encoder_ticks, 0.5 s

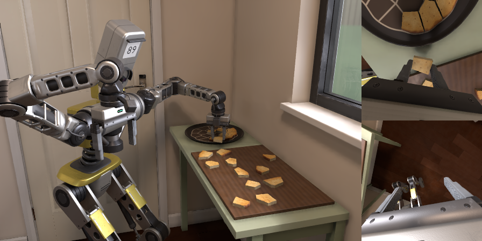R joints -12 125 35 98 -52 102 -146, 358 -345 317, 0 0 -100, -13 -99 0, 110. L joints 60 96 -63 112 -92 86 115, 324 474 64, 1 6 -100, 99 15 1, 46. Torso joints 274. Base. Camera 900 -971 650, -46 83 -31, 88 48 -2
1915,3474,2450,3163,1459,3214,391,110,2728,3144,1327,3317,1004,3030,3353,46,274,0,0,2048

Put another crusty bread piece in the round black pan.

1915,3474,2450,3164,1459,3213,391,110,2756,3253,1235,3183,1035,2959,3624,44,274,0,0,2048
